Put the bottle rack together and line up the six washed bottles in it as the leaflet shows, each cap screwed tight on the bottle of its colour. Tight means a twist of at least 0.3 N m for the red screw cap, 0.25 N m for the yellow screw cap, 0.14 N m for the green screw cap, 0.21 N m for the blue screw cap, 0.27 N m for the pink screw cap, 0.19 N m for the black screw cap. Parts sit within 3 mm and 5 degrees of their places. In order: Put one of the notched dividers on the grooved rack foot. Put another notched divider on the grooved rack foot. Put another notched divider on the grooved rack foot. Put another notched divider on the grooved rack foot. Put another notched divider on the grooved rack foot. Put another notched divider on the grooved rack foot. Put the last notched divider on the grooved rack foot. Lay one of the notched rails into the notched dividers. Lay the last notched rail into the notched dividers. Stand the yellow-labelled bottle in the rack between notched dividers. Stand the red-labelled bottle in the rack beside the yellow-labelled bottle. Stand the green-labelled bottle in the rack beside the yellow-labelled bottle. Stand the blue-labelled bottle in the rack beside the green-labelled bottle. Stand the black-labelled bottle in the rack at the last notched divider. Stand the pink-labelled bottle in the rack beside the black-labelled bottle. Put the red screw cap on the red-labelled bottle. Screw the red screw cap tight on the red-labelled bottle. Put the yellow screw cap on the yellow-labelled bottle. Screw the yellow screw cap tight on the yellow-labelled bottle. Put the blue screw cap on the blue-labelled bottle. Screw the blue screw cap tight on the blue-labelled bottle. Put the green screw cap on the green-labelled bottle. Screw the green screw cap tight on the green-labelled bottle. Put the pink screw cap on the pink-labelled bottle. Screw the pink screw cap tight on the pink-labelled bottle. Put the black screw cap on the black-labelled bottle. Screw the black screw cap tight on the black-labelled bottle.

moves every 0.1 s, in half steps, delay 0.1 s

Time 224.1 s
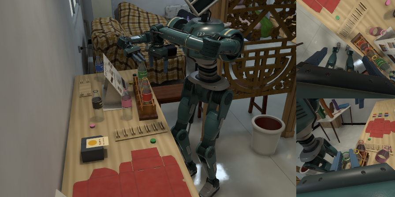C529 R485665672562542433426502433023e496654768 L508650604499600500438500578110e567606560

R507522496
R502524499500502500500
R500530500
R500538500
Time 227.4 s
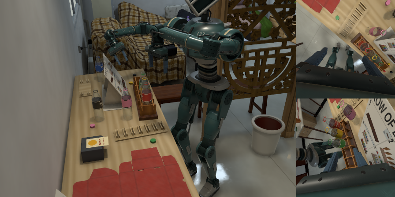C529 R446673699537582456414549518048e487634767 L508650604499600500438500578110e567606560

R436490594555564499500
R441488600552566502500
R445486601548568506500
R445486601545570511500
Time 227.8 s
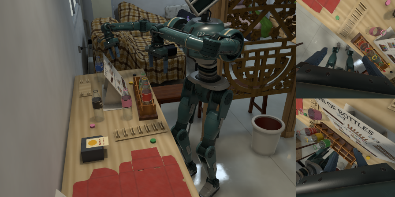C529 R433671720520595476437531571048e488627768 L508650604499600500438500578110e567606560

R441486600542570514500
R437488598537572518500
R433490596534574521500
R430490596531574526500
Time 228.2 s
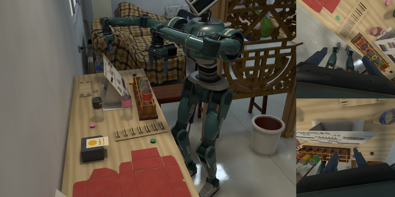C529 R420667741501600498482502598048e489623769 L508650604499600500438500578110e567606560

R427496593528574529500e484550488
R423496591523572533500e482552479
R423500586520572538500e476544476
R425512584517570541500e486532481
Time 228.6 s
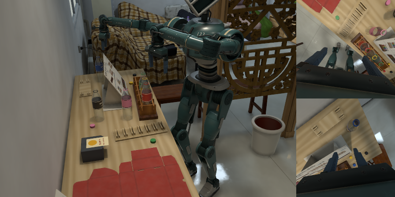C529 R405666761483596520536487592048e486632766 L508650604499600500438500578110e567606560

R427526580515568545500
R437548568511556540500
R453570549508542536500
R473570529504526523500
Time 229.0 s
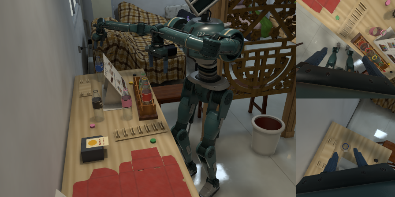C529 R393673775470588536570495571048e484638763 L508650604499600500438500578110e567606560

R488554511
R496532498500502503500
hold
hold
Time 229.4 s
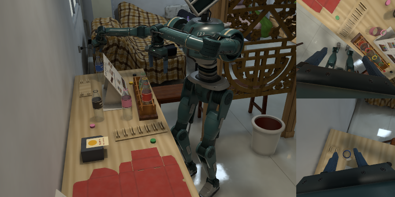C529 R391683777466585540576500565048e484641763 L508650604499600500438500578110e567606560

R500500500
hold
R500514500501500502500
R500530500
R500540500
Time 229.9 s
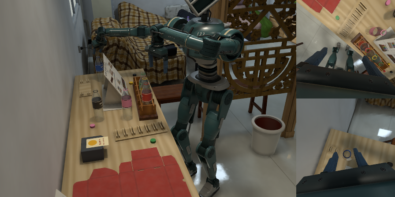C529 R391685777466585540576500565048e485641763 L508650604499600500438500578110e567606560

R498540501
R498526501
hold
hold
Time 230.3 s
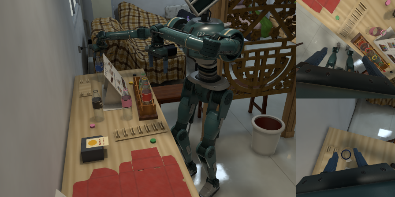C529 R391691777466585540576500565048e484643762 L508650604499600500438500578110e567606560

R502500499500500500495
hold
R500500500500500500495
hold
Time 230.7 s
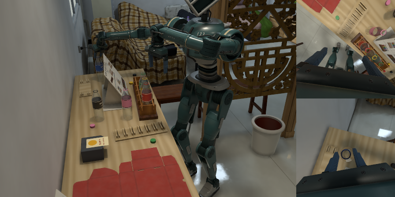C529 R391691777466585540576500565039e485643762 L508650604499600500438500578110e567606560

R500500500500500500495
hold
R500500500500500500495
hold
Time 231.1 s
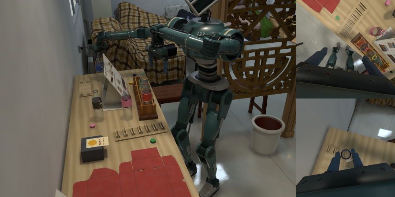C529 R391691777466585540576500565030e485643762 L508650604499600500438500578110e567606560

R500500500500500500495
hold
R500500500500500500495
hold
R500500500500500500495
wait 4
R499500498
hold
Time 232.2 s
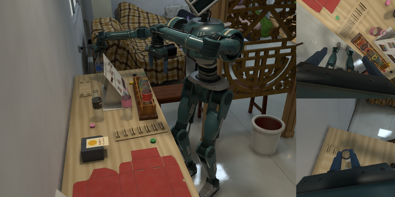C529 R391691777466585540576500565025e485643762 L508650604499600500438500578110e567606560

hold
hold
R502482499
R504462499500498500500
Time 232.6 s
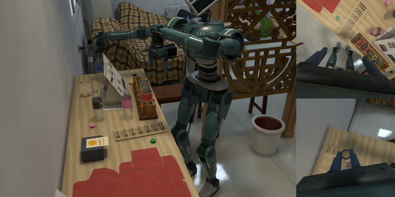C529 R391690777466585540576500565025e485643762 L508650604500600500438500578110e567606560

R522442494505488496500
R539434487509478492500
R554436477511464482500e532324533
R567444468512450471500e535330512
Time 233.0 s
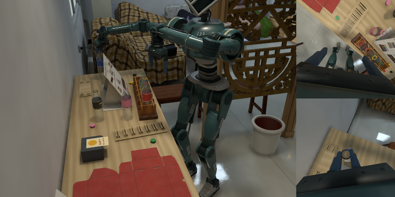C529 R399677774465585539562489578025e489621769 L508650605500600500438500578110e567606560

R582450476508444464500
R591456473503436458500
R593456467500430455500
R594458458497426457500
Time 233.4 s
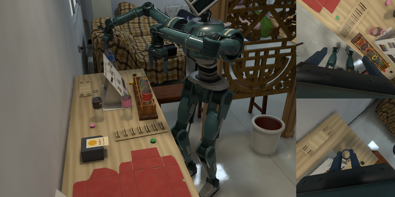C529 R418667767476593528514475596025e500598771 L508650604500600500438500578110e567606560

R591462447494424460500
R588470436491424463500
R579480426488422465500
R567490412485420468500
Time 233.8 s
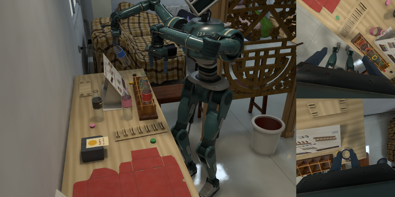C529 R436662753490599511456485589025e509592773 L508650604500600500438500578110e567606560

R559498403482420470500
R552506399479420476500
R549508398477420480500
R554504397473420484500
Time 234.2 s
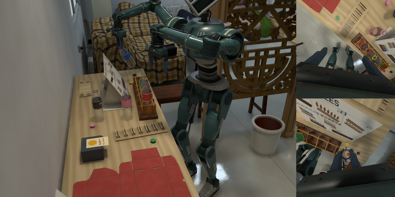C529 R445663735503600497418504556025e507597775 L508650604499600500438500578110e567606560

R560498402470422487500
R566494408468422491500
R571490411465422493500
R576488417463424495500
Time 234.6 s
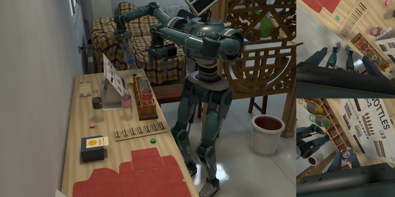C529 R461661713518596478402517493025e505604776 L508650604499600500438500578110e567606560

R579486420462426499500
R580486422457428503500
R577490424459436504500
R571502432466452503500
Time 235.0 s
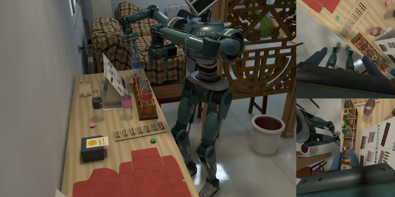C529 R475659698529589465415507448025e504609778 L508650604499600500438500578110e567606560

R556516446476468503500
R533528468489484502500
R512530487
hold
